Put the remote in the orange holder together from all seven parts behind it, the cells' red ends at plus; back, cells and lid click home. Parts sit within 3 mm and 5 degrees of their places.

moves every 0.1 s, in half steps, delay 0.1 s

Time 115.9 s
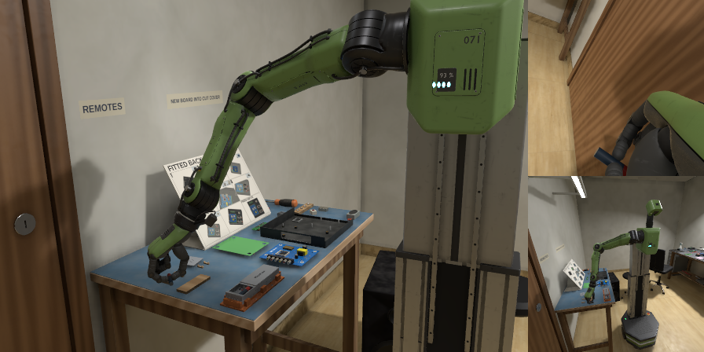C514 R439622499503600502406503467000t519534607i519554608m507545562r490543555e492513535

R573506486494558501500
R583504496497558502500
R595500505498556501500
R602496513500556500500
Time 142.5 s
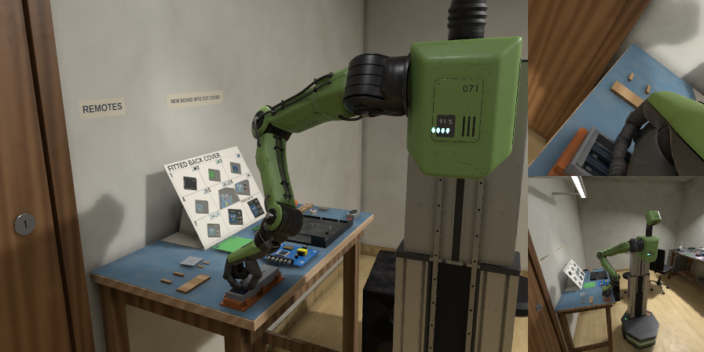C514 R482631502496600501413496549000t518541604i521551605m506544567r490542560e504535544

R496502500500500500500t500504498i500494499e500500500
Rt502506498i501492498m500501499r500500499e504498502
Rm500501498
R503504501499500498500r500501498
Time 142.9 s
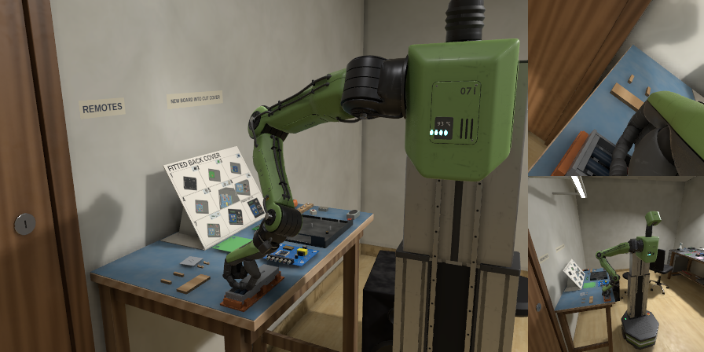C514 R481630502495600501413495549000t517540605i520550606m506545565r490542557e502535544

hold
Ri501493497
R500496500t501506498i501494498m500500499r500500499e506496503
R500482500t501507497i500493497e506482503
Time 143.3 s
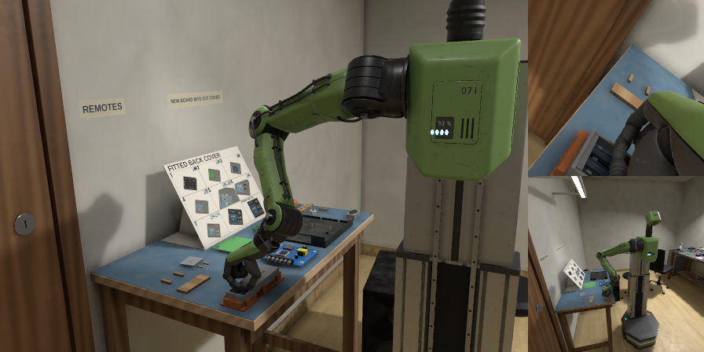C514 R482630502495600501413495549000t517540606i521550607m506545563r490543556e503534544

R499468498e505468501
R502462499e503462501
R502468499t502508496i497496497e500470500
hold
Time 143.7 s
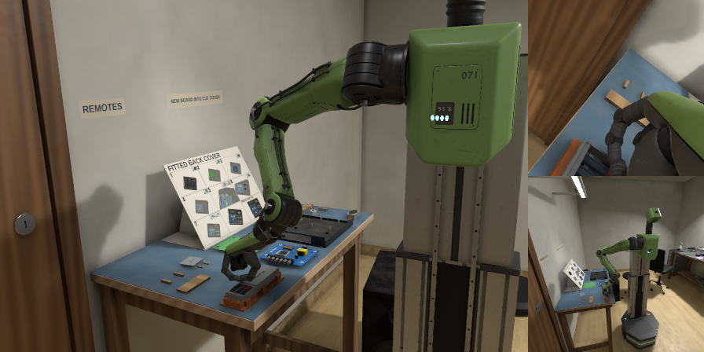C514 R482624502496600501413496549000t517541606i523548606m506545562r490543555e503529544

hold
Rt502507496i500494496
Rt501502499i500498499m500501499r500501499
Rt501501499i500499499m500500501r500500501
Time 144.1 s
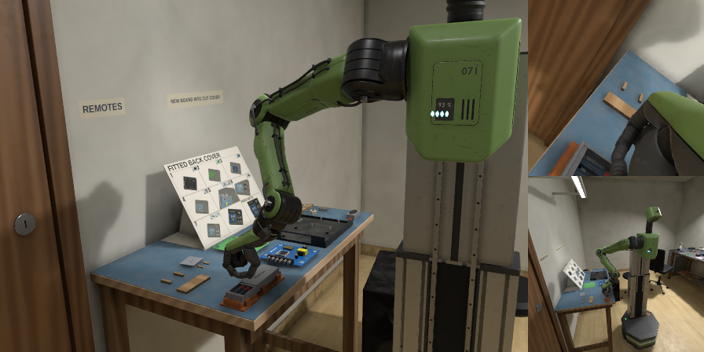C514 R481623502496600501413496549000t516541606i520550607m506545562r490543555e503528544

Rt502501499i500501500m500499502r500499502
Rt512505501i499510506m500497508r500498504
Rt532518498i497545514m499504538r500495521
Rt542533489i502572504m497545560r497517554
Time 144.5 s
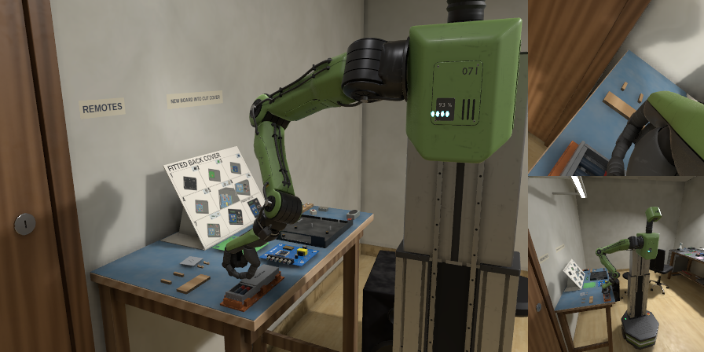C514 R482623502496600501413496549000t530545608i518565616m504541575r490540562e503527544

Rt534543477i505573486m501602537r494569557
Rt512546469i506544480m505602504r493602522
Rt497533476i505521483m500562481
Rt493518486i504506494m498516488
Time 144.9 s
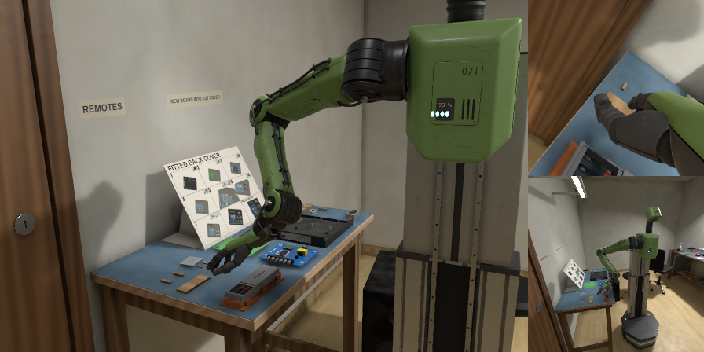C514 R482623502496600501413496549031t563596578i524639602m508646610r483631610e503527544

Rt494503500i498491509m496492505r500506495
Rt497487509i492459526m496448518r501472514
Rt490471513i491428527m499408495r504427510
Rt478459508i496422513m502413462r506408473
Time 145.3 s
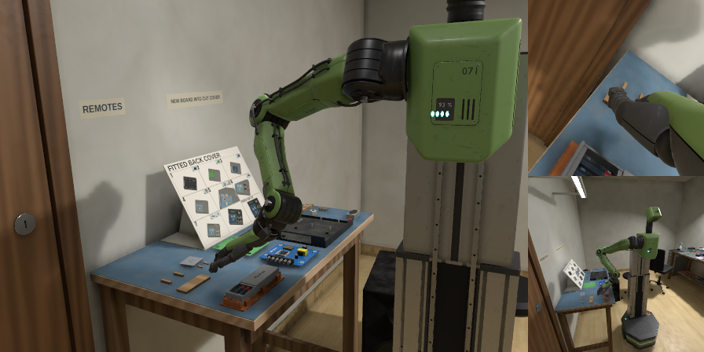C514 R482623502496600501413496549005t555595582i519616619m504614624r484622614e503527544

Rt469457497i500448500m503450453r506434449
Rt476470496i501476496r503474458
Rt486484495i500492498
Rt494496496m500500495r500500494
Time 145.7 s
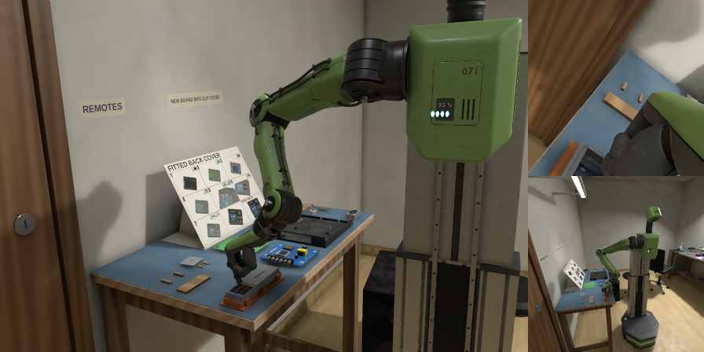C514 R482623502496600501413496549000t528547584i517550625m506543579r490540571e503527544

Rt497499498m500500496
R503500501t498499498r500501497
R505502501i500499500
R505504501501500497500
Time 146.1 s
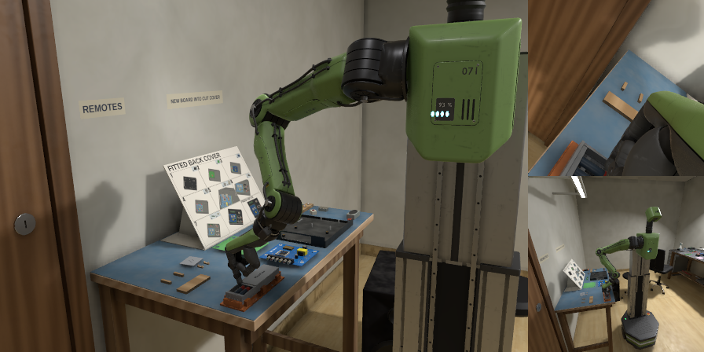C514 R482623502496600501413496549000t522545581i517549625m506543575r490540567e503527544

R503504501
hold
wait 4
R500502500
R500504500
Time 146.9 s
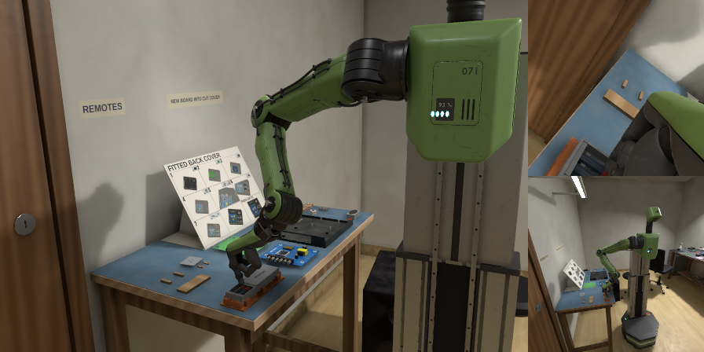C514 R482624502497600502413496549000t521544580i517547624m506543575r490540566e504528545

R502504499
R502504499e497504499
R500506500e495504499
R500508500e495506499
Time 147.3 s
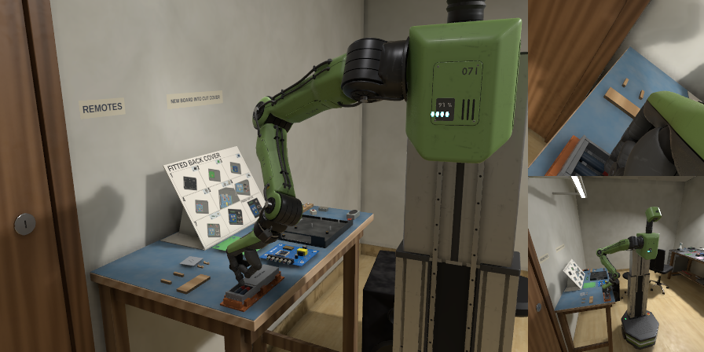C514 R482625502497600502413497549000t521544580i517547624m506543575r490540566e505530545

R500508500e500508500
R500508500e500508500
R500510500e500510500
R500514500e503512501
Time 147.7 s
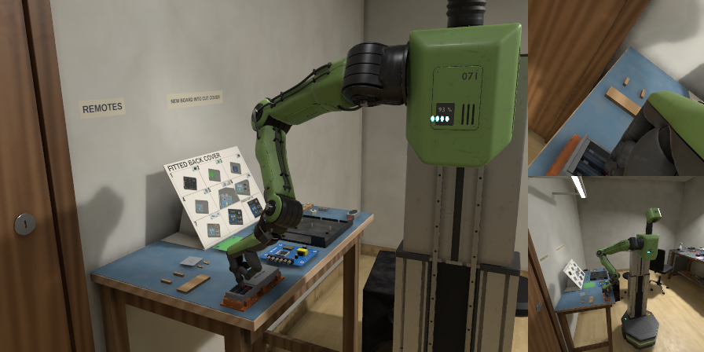C514 R482626502497600502413496549000t521544580i517547624m506543575r490540566e504530545

R500518500i500502501e505516501
R498522501e508520502
R497526502i500503501e511522503
R496502500499500498500e503500501
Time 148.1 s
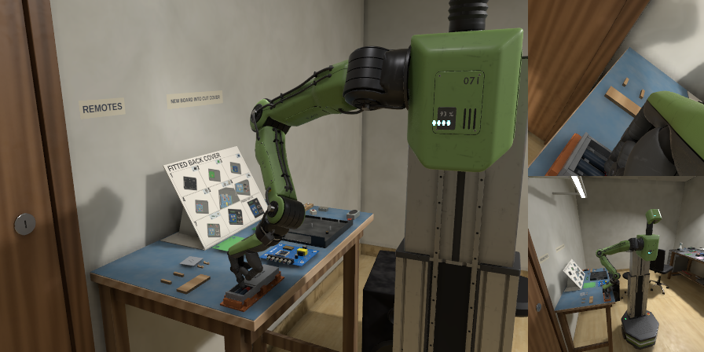C514 R483626502495600502413495549000t521544580i518547624m506543575r490540566e502531544

R494504501500500500500e500500500
R492506502i499500500e505506501
Ri500499500e504506502
Ri500499500
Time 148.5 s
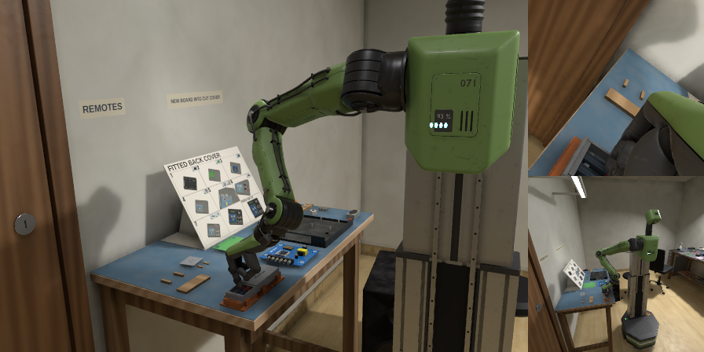C514 R482626502495600502413495549000t521544580i517549625m506543575r490541566e502531544

hold
R500498500
R497494499i500497499
R495494499499500503500
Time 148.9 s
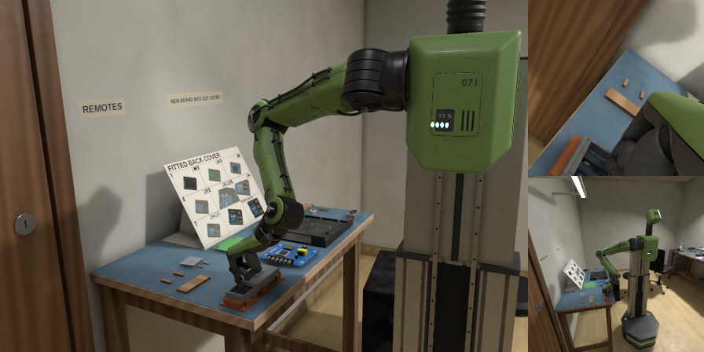C514 R482626502495600502413494549000t521544580i517548625m506543575r490541566e501530543

R492496498
R492502498i500501500
R493506500
R496508500
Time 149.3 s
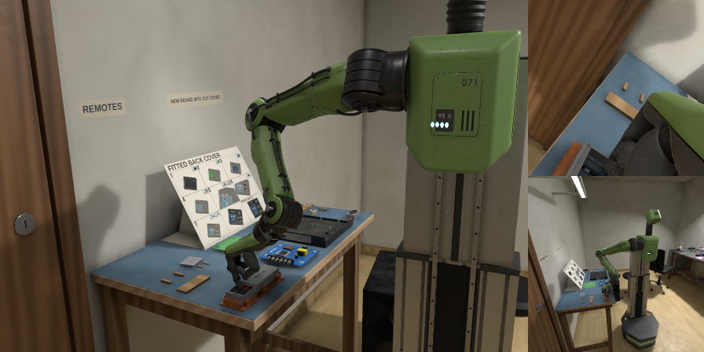C514 R481625502493600502413493549000t521544580i517546624m506543575r490541566e501530543

R498506501
R502504499i500502501
R502504499
Ri499502501
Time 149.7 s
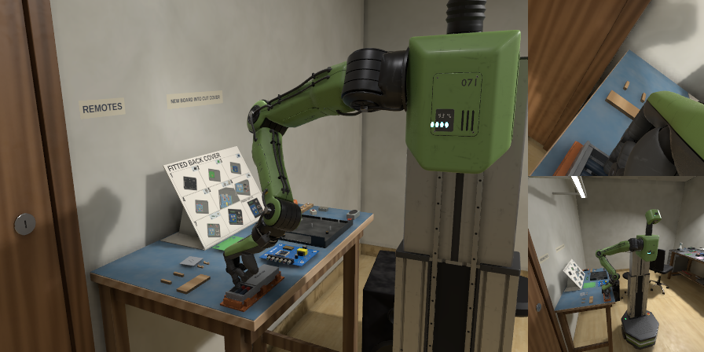C514 R480627502494600502413494550000t521544580i518546624m506543575r490541566e502532543

R499504498499498498500i499502501
hold
Ri499502501
hold
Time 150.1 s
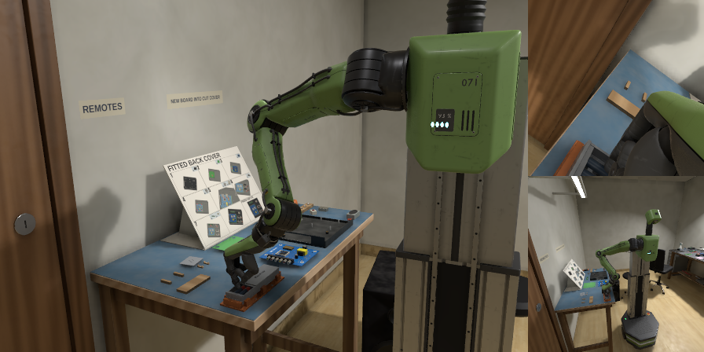C514 R480627502494600501413494549000t521544580i517547624m506543575r490541566e502531543

R498504501
R498504501
hold
Ri499503501
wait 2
Ri499503501
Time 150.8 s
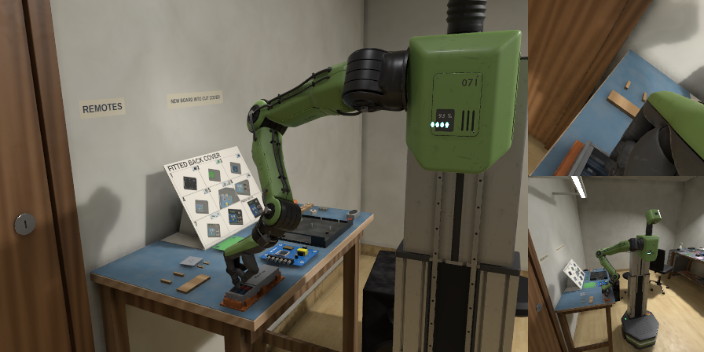C514 R480627502494600501413494549000t521544580i517548624m506543575r490541566e501531543

R498502501
R498496501501500502500
R498494501
R497496502
R497498502i500499500
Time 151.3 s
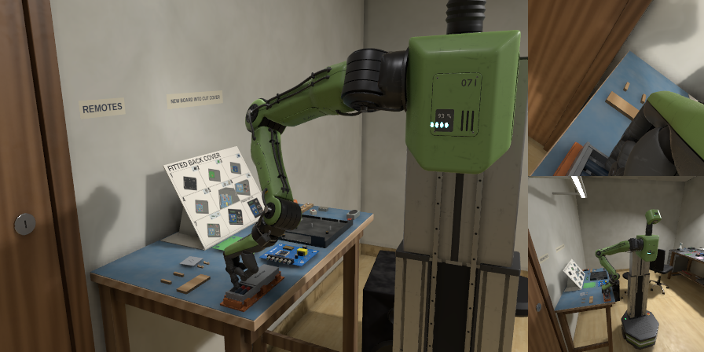C514 R480626502493600502413493549000t521544580i517550625m506543575r490541566e501530543

Ri500498499
hold
hold
R497500499
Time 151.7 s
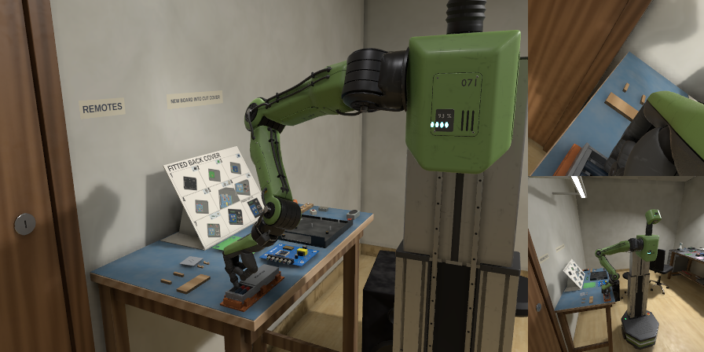C514 R479626502493600502413493549000t521544580i517548624m506543575r490541566e500530543

R497502499
R499506498
R500508500
R500508500i499503501
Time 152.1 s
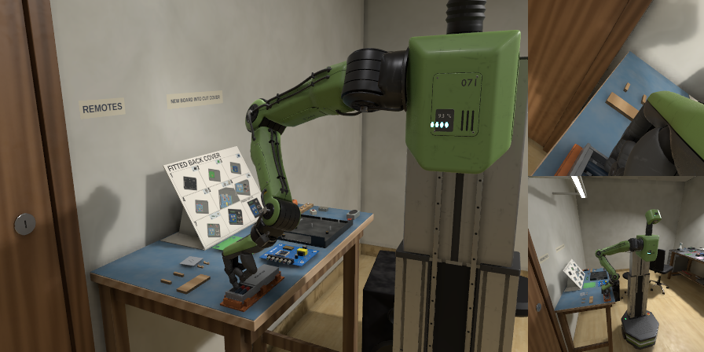C514 R479627502493600502413493549000t521544580i517547624m506543575r490541566e501530543

R500508500499500498500
hold
hold
Ri499504501
hold
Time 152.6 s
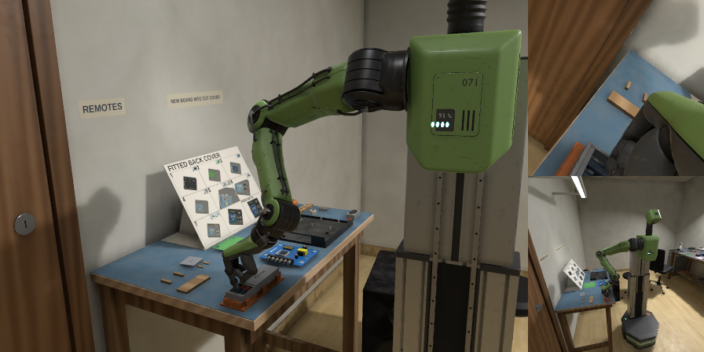C514 R479627502494600501413494549000t521544580i517548624m506543575r490541566e502531543

hold
R500504500i500500501
R502504499i499505502
R503504498i500499500
R503502498i500501500
R503502498
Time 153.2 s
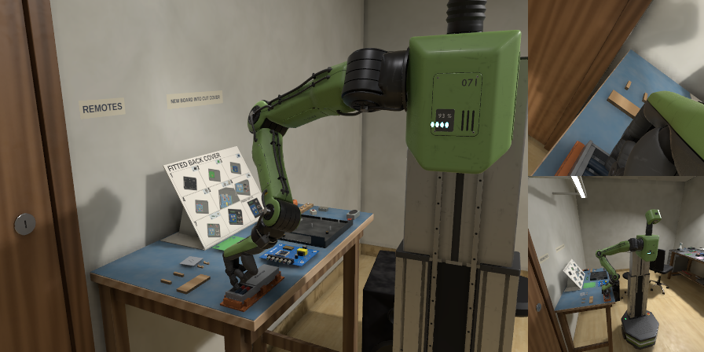C514 R480627502494600501413494549000t521544580i517549625m506543575r490541566e502532543

R502500499
R502500499i501496498
R502498499i501494498
R503498498i501493498
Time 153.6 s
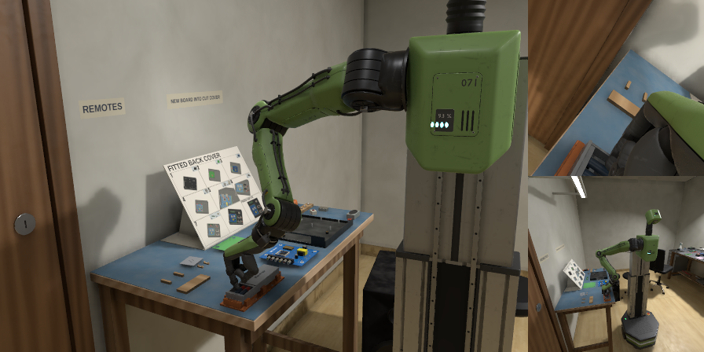C514 R480627502494600501413494549000t521544580i517550624m506543575r490541566e502531543

R504498495i501492497
R504498495i500495498
R505496497i501493497
R503498498
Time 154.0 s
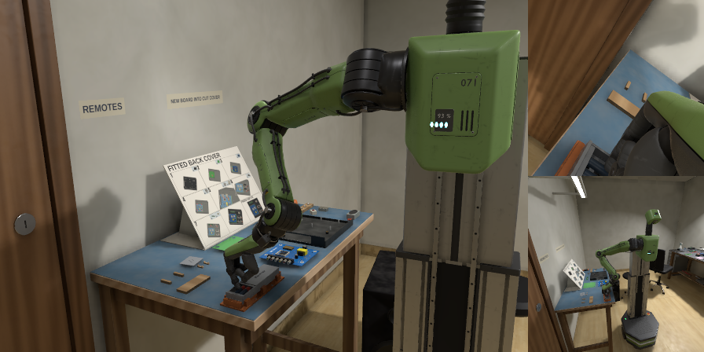C514 R480626501494600501413494549000t521544580i517548624m506543575r490541566e502532543

hold
Ri501493497
Ri501492497
Ri502491496
R503498498500500500500i502490496
R505494497i502488495
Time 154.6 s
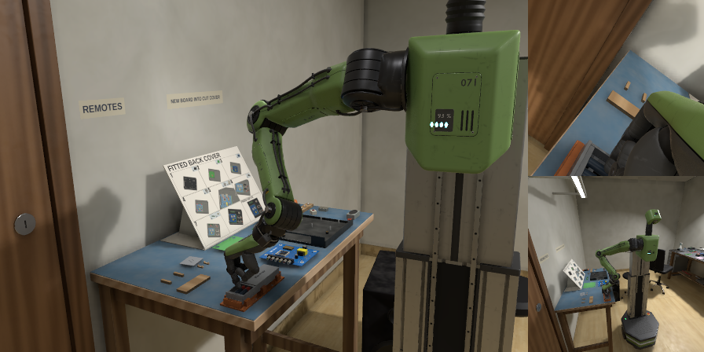C514 R481626501494600501413494549000t521544580i518546624m506543575r490541566e502531543

R508494493
R509498492i500499500
R508504493501500497500i499504502
R505506497
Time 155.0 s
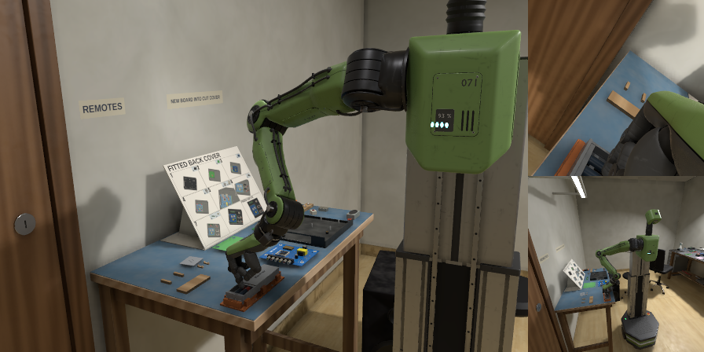C514 R482625500494600501413494549000t521543581i519541622m506543575r490541566e502532543

R503508501i499503501
R500508500499500498500
R500508500
R500508500i499502501
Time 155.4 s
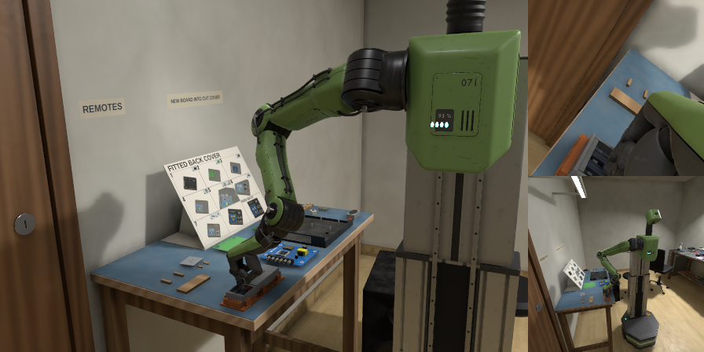C514 R482627500496600502413495549000t521544580i518544623m506543575r490541566e504534544

hold
Ri499503501
Ri499505501
R498506501
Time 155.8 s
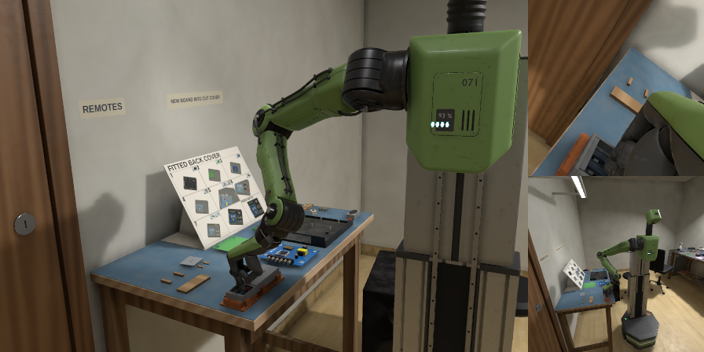C514 R483627500496600501413496549000t521544580i518545624m506543575r490541566e505534544

Ri499503501
Ri499504502
Ri499503502
Ri499502501
